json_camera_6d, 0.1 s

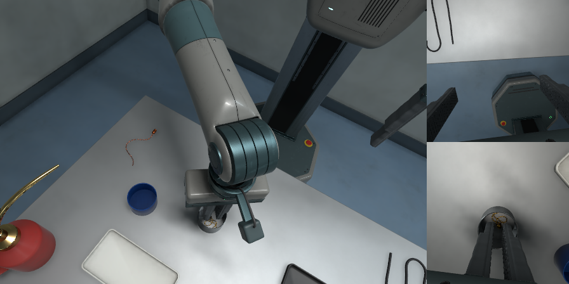R -1 147 536, -15 53 84, -98 2 -19, 14. L 354 23 450, -14 53 84, -90 -42 11, 128. Camera 568, 14 -53 -83
{"right": {"position": [-0.001, 0.147, 0.536], "rotation": [0.119, 0.850, -0.514, -0.982, 0.025, -0.187], "gripper": 0.014}, "left": {"position": [0.354, 0.023, 0.450], "rotation": [-0.411, 0.736, -0.538, -0.900, -0.420, 0.113], "gripper": 0.128}}

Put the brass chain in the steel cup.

{"right": {"position": [-0.002, 0.146, 0.535], "rotation": [0.119, 0.849, -0.514, -0.982, 0.025, -0.187], "gripper": 0.014}, "left": {"position": [0.354, 0.023, 0.450], "rotation": [-0.411, 0.735, -0.538, -0.900, -0.420, 0.114], "gripper": 0.128}}
